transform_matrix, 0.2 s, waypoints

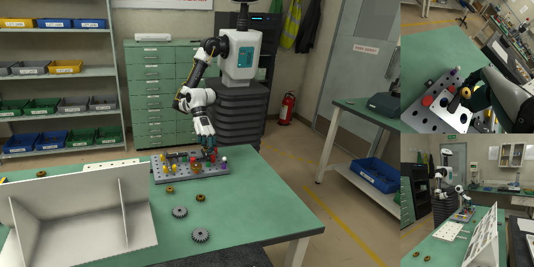R 465 -325 93, 0 -2 -100, 99 17 0, 23, tips 15 26 124, 24 64 125, 6 65 125, -10 43 56, -22 42 51. Base. Camera 1344 -609 624, -86 25 -45, 26 96 3
matrix: -0.170 0.985 0.000 0.465 0.985 0.170 -0.023 -0.325 -0.023 -0.004 -1.000 0.093; gripper: 0.023; thumb: 0.015 0.026 0.124; index: 0.024 0.064 0.125; middle: 0.006 0.065 0.125; ring: -0.010 0.043 0.056; little: -0.022 0.042 0.051
base: 0.000 0.000 0.000

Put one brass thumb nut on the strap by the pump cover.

matrix: -0.170 0.985 0.001 0.465 0.985 0.170 -0.024 -0.326 -0.024 -0.003 -1.000 0.089; gripper: 0.008; thumb: 0.016 0.040 0.121; index: 0.023 0.056 0.123; middle: 0.006 0.059 0.123; little: -0.021 0.041 0.051
